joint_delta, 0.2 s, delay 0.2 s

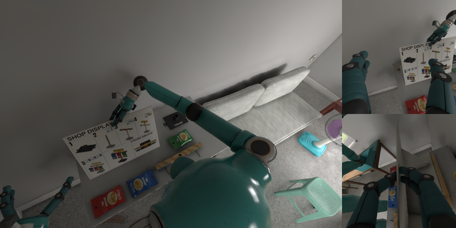R joints 87 9 -32 51 100 -82 65, 497 196 316, -32 78 -53, 86 1 -50, 0, tips 0 -6 145, 12 6 146, -12 8 146. L joints -3 46 82 138 -83 86 -99, 291 454 439, 94 -21 -28, -26 -96 -14, 126, tips 0 75 145, 12 -74 147, -12 -74 147. Torso joints 468. Base. Camera 45 200 968, 47 -35 -81, -50 -86 9

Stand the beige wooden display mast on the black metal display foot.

R503500502499502498502500t500526482i500478488m500476487 B500500500
